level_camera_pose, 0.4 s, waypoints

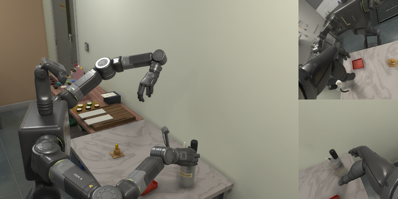R 166 734 1113, -1 61 79, 100 -3 3, 96, tips 15 -12 123, 21 106 124, 4 106 125, -13 107 122, -28 104 102. L -5 589 1427, 0 100 0, 55 0 83, 56, tips 15 -11 124, 24 -82 126, 6 -82 125, -10 -40 66, -21 -40 60. Base. Camera 1021, 1 39 92, 100 -2 0
R542684528499561579600497503096t500500500i500500500m500500500r500500500l500500500 L499647607500600500555500583056t500500500i500500500m500500500r500500500l500500500 B500500500

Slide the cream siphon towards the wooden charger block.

R547699534501546589600497500096 L496659606500600500587500549056l499500500
